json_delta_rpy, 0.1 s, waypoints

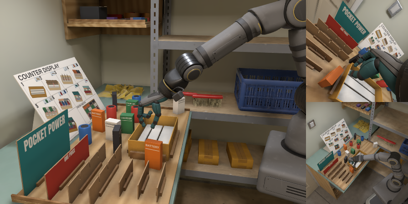R 503 218 141, 4 1 -100, 97 22 4, 7, tips 13 25 104, 13 54 105, 5 37 62. Base. Camera 138 853 461, 46 -83 -32, -88 -48 1

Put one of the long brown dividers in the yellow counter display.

{"arm": {"position": {"x": 48.4, "y": 109.8, "z": -44.9}, "rotation": {"roll": 0.1, "pitch": -1.1, "yaw": 3.3}, "thumb": {"thumb_x": -0.1, "thumb_y": -0.2, "thumb_z": 0.0}, "index": {"index_x": -0.1, "index_y": 0.3, "index_z": 0.0}, "middle": {"middle_x": 0.0, "middle_y": -0.1, "middle_z": 0.0}}}
